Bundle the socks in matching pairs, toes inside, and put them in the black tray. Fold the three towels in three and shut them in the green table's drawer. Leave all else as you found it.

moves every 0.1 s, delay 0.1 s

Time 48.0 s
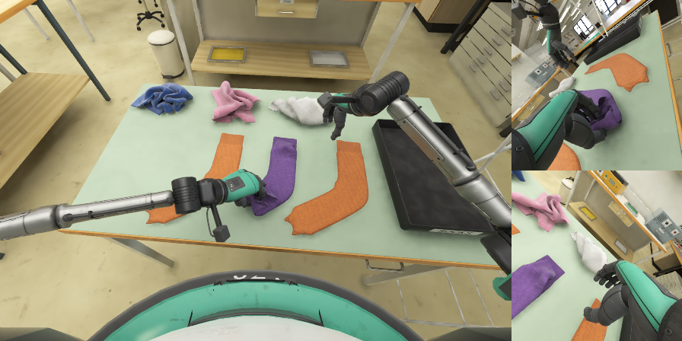C558 R554615357500600500493500600054t515512624i521581626m504581625r487582622l472584609e600581261 L499639312523596514418527449017t515471624i522439625m504440626r488439622l472437609e393572264 E500554

Lt500495500i499505500m500506500r500505500l500505500
L502501501t500494500i499506500m500506499r500505500l500505500
L502501502t500493500i500506500m500506500r500505500l500505500
L502501502t500492499i500507499m500507499r500505500l500505500
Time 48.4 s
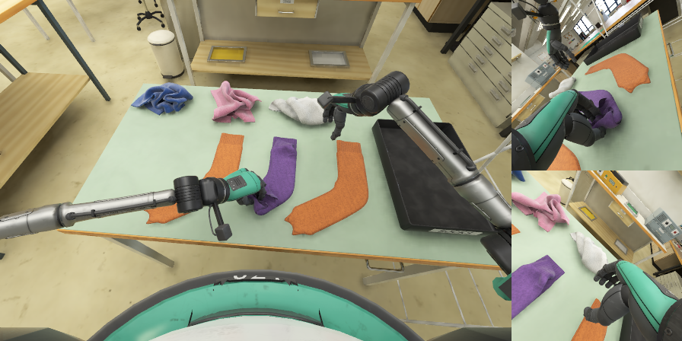C558 R554615357500600500493500600054t515512624i521581626m504581626r487582622l472584609e599581261 L501639312523596514418527449010t515469625i521444626m504445626r488445622l472443609e394573265 E500554

L502501502t500496499i500508498m500507499r500505500l500505500
L502501502i500508498m500503499r500506500l500505500
Lt502478493i499510496m500506496
Lt504463485i498516493m501509495
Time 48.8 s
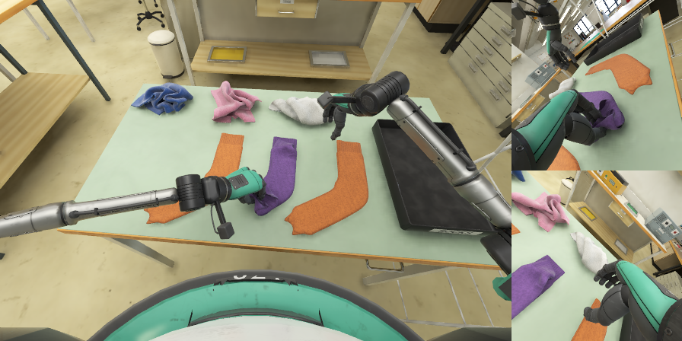C558 R554615357500600500493500600054t515512624i521581626m504581625r487582622l472584609e599581261 L501638313523596514418527449007t515470626i522449626m504448626r487451622l472449609e395573266 E500554

L500502500t506453476i497521488m501512493
hold
hold
hold
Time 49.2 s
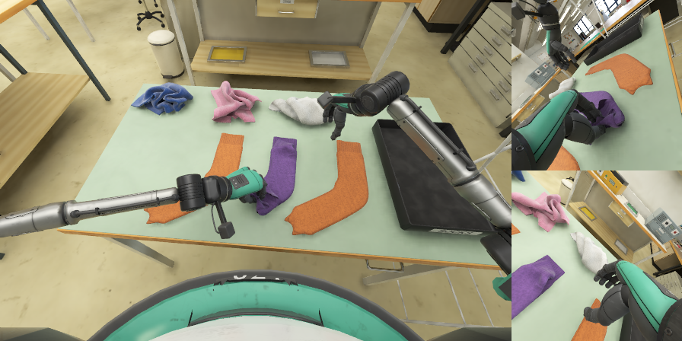C558 R554615357500600500493500600054t515512624i521581626m504581625r487582622l472584609e600581261 L502638313523596514418527449003t516465625i522447626m505447626r487452622l472451609e395573266 E500554

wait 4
L501498501499499502500
L503494502498498504500
L505490503496496505500
L507488504495495506500
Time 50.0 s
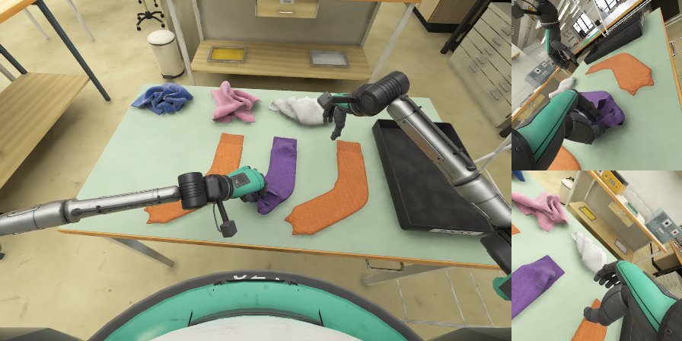C558 R554615357500600500493500600054t515512624i521581626m504581625r487582622l472584609e600581261 L502637313519597513419523447003t516465625i522447626m505447626r487452622l472451609e396573268 E500554

L509486505494494508500
L509486506494493509500
L511486508493492508500
L511488509493490507500
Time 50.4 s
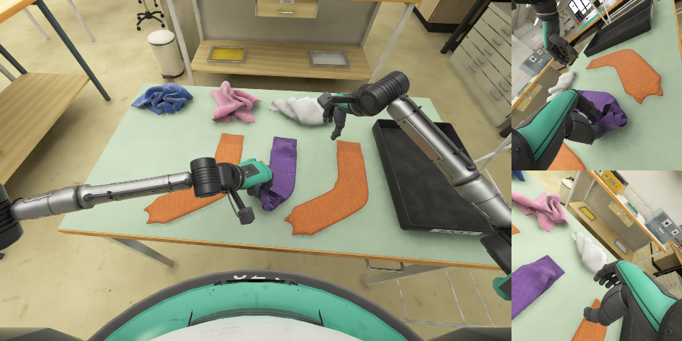C558 R554615357500600500493500600054t515512624i521581626m504581625r487582622l472584609e600581261 L505632315508600506422509438003t515465625i522447626m505447626r487452622l472451609e403573275 E500554

L512490509493489507500i497523489
L512491510494489507500
L512492511494490507500
L511493511493490507500
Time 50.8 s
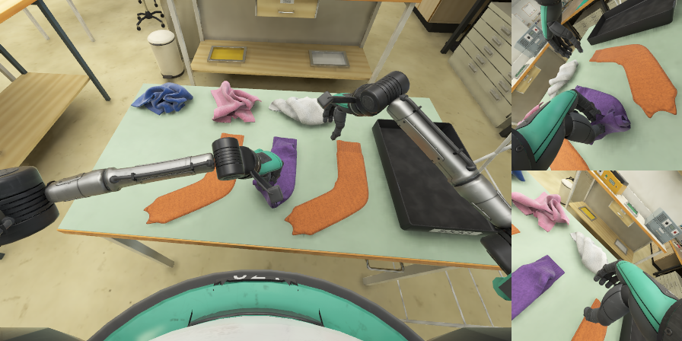C558 R554615357500600500493500600054t515512624i521581626m504581625r487582622l472584609e599581261 L510628319498600496432496426003t515465625i522448626m505447626r487452622l472451609e413574281 E500554

L510496510493489507500e526496516
L509498510493489506500
L508500510492489505500
L507500511491489505500
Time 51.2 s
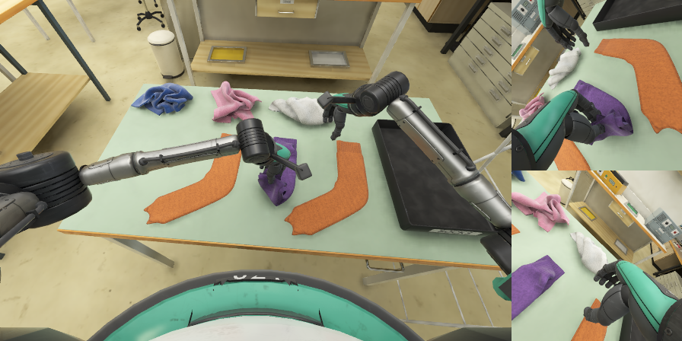C558 R554615358500600500493500600054t515512624i521581626m504581625r487582622l472584609e599581261 L513627323490598484445481418002t515465625i522448626m505448626r487452622l472451609e423573287 E500554

L507501511491490505500
L506502511492490504500
L505503512492489504500
L504504512492489505500
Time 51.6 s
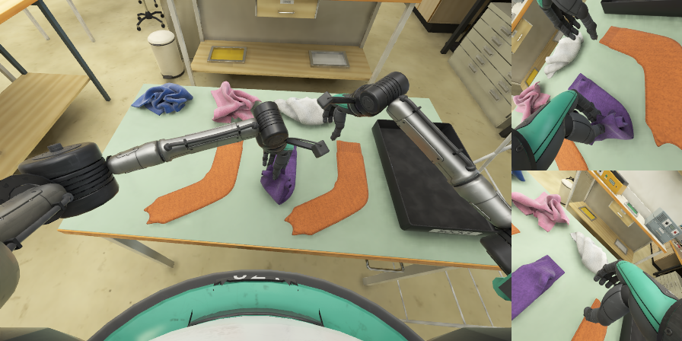C558 R554615357500600500493500600054t515512624i521581626m504581625r487582622l472584609e599581261 L516628327488595470460468414002t514465625i522448626m505448626r487452622l472451609e433573290 E500554

L504505511491490505500
L503506511490492504500
L503508511490493503500
L502509510491494503500
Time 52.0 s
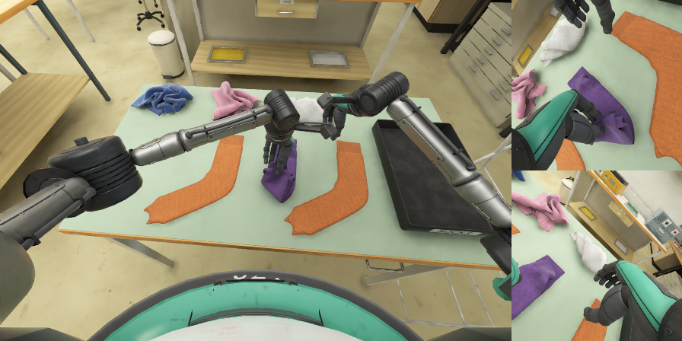C558 R554615358500600500493500600054t515512624i521581626m504581625r487582622l472584609e599581261 L517630331486588455474453416002t514465625i522448626m505448626r487452622l472451609e443571292 E500554

L502508508493495502500
L501507506494496502500
hold
hold
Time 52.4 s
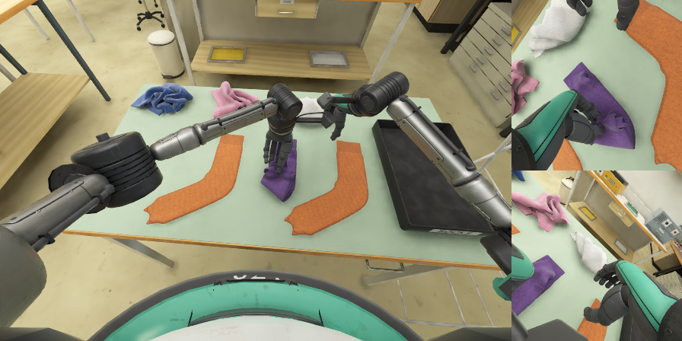C558 R554615357500600500493500600054t515512624i521581626m504581625r487582622l472584609e599581261 L518633334487582445481443420002t514465625i522448626m505448626r487452622l472451609e449570292 E500554

hold
hold
L501501502500499500500
L502501505
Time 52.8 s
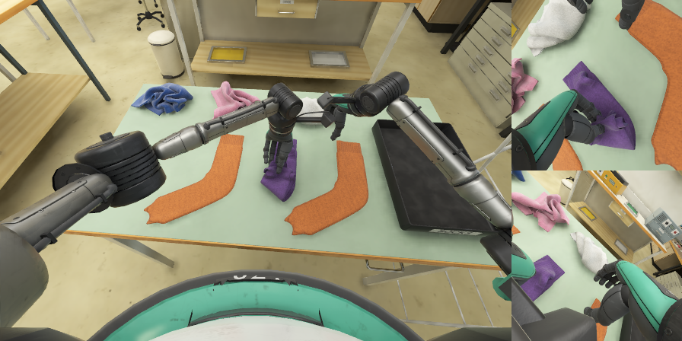C558 R554615358500600500493500600054t515512624i521581626m504581625r487582622l472584609e599581261 L518633334487583445481444420002t514465625i522448626m505448626r487452622l472451609e450570292 E500554

L502500507500498500500
L502500507
L502501506
L502501505500499500500
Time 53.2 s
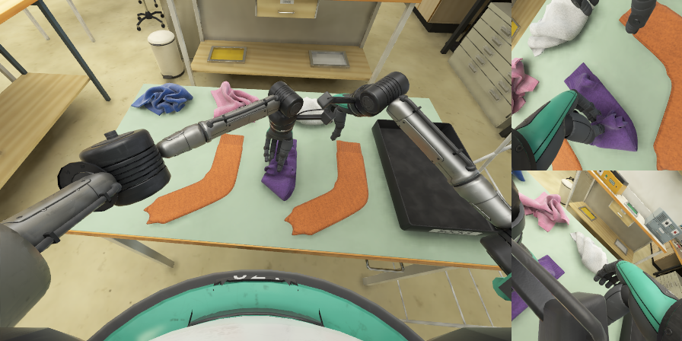C558 R554615357500600500493500600054t515512624i521581626m504581625r487582622l472584609e599581261 L519634336488582445483443419002t514465625i522448626m505448626r487452622l472451609e452569293 E500554

L501500504
hold
hold
hold
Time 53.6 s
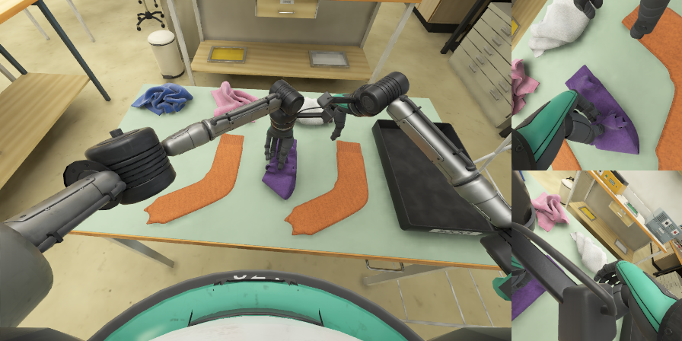C558 R554615358500600500493500600054t515512624i521581626m504581625r487582622l472584609e599581261 L519634338489582444483443419002t514465625i522448626m505448626r487452622l472451609e454569293 E500554

L500500501t506462480i498519490m500511494r500499500l500499500
Lt503480491i499505496m499500497r500492500l499493501e500495503
L500499502t501502498i500486500m499488499r499482500l499482501
L500500503t501511500i500485500m499485500r500481500l500480500e500493504
L501500503t501515501i500485500m500486500l501486499e501493503
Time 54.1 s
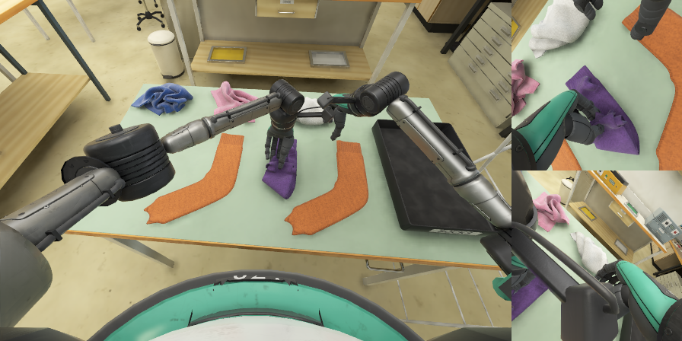C558 R554615357500600500493500600054t515512624i521581626m504581625r487582622l472584609e599581261 L519634338489582444483443419009t515464623i521440625m504440625r487440622l471439610e454567294 E500554

Li500492500m500492500r501494499l501493499e501494503
L500499502t500504500i500498500m500498500
L500499503
L501498505501500500500t500499500r500499500e502493502
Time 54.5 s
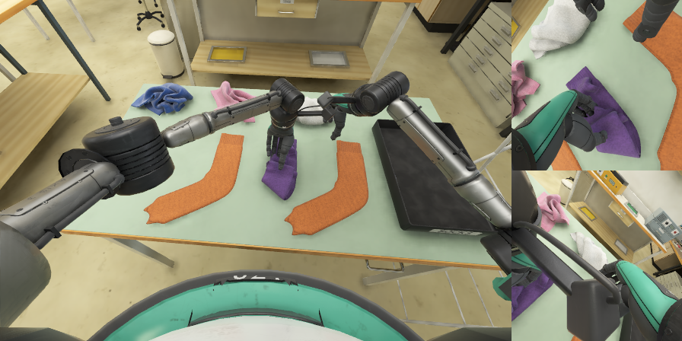C558 R554615358500600500493500600054t515512624i521581626m504581625r487582622l472584609e599581261 L520634339488582444483443419032t515477624i521430626m504430625r488431621l472428609e455565295 E500554

L501496507502500499500t500499500e501490504
L501493510503500499500e501489505
L501491511504500499500e500491504
L502488509505500499500e496493504
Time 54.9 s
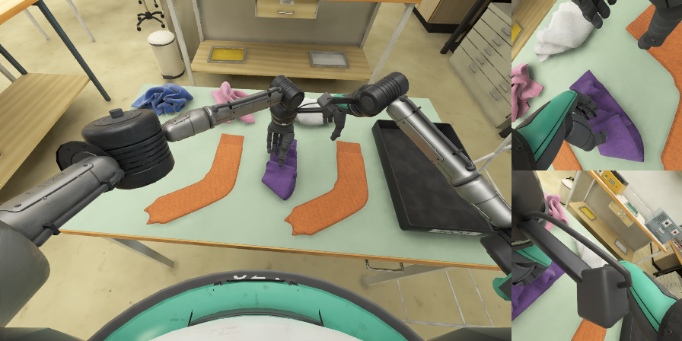C558 R554615358500600500493500600054t515512624i521581626m504581626r487582622l472584609e599581261 L520632343489584447483446418031t515476624i521431626m504430625r488430621l472428609e455561296 E500554

L501485507507501498500
L499485503509502498500
L497485499510504497500
L496486494510505497500
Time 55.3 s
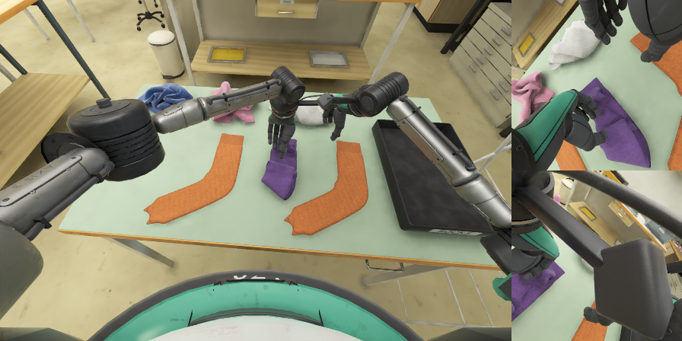C558 R554615357500600500493500600054t515512624i521581626m504581625r487582622l472584609e599581261 L521627346490590457480456413031t515476624i521431626m504430625r488430621l472428609e448559298 E500554

L495486491510506497500
L494487489510505497500
L492487487509505497500
L492488485508505497500e473504495
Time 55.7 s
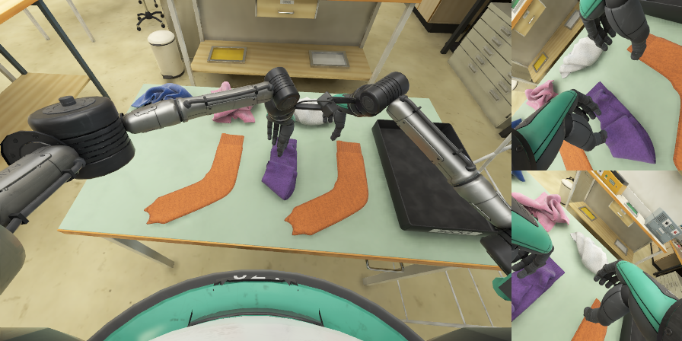C558 R554615358500600500493500600054t515512624i521581626m504581625r487582622l472584609e599581261 L518621343492596472471471409031t515476624i521431626m504430625r488430621l472428609e436559298 E500554

L492489485507504498500
L492491486506503498500
L493492487505503499500
L495495489504502499500
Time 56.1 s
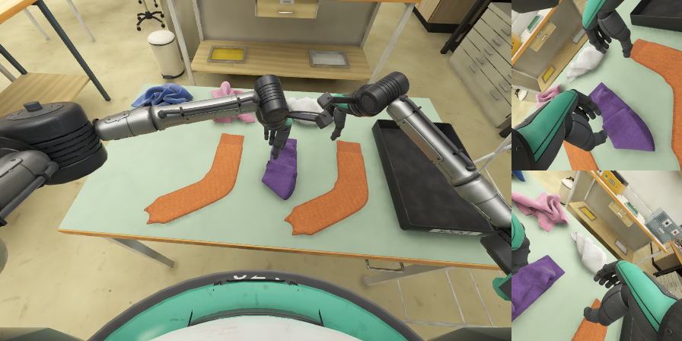C558 R554615358500600500493500600054t515512624i521581626m504581625r487582622l472584609e599581261 L515617337494598483465482408031t515476624i521431626m504430625r488430621l472428609e427560296 E500554

L496496491503502499500
hold
L499499498
hold
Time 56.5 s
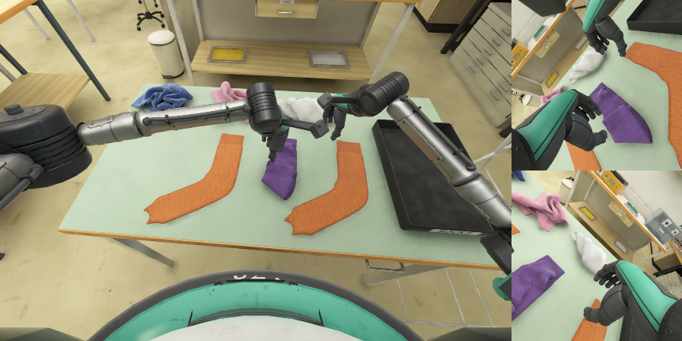C558 R554615358500600500493500600054t515512624i521581626m504581625r487582622l472584609e600581261 L514615334495599486463485408031t515476624i521431626m504430625r488430621l472428609e424560295 E500554

hold
R497500496t500503500i500497500m500497500r500497500l500497500 L493499497500502500500t500503500i500497500m500497500r500497500l500497500
R494500492501501500500t500505500i500495500m500495500r500495500l500495500 L485498493501505499500t500509500i500491500m500491500r500491500l500491500
R491500487502502500500t500501500i500499500m500499500 L477498489501508499500t500511500i500489500m500489500r500489500l501491500
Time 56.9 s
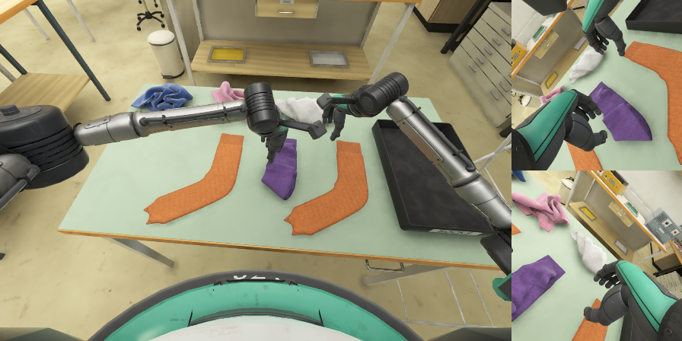C558 R553615356500600500493500600050t515514624i521579626m504579626r487579622l472581609e599581260 L511615333495599487460486409037t515479624i521427626m504427625r488427621l472425609e420560294 E500554

R489499485502502500500t500511499i500495499m500497499 L472498486502509499500l501493500
R488499483502502500500t500501500i500498500m500498500 L468497484502511498500l500496500
R487499482503503500500t500507500i500495500m500497500 L465497483502512498500t500502500e458490479
R486500481503503500500t500497500i500501500m500499500 L464497484502512498500e459487476
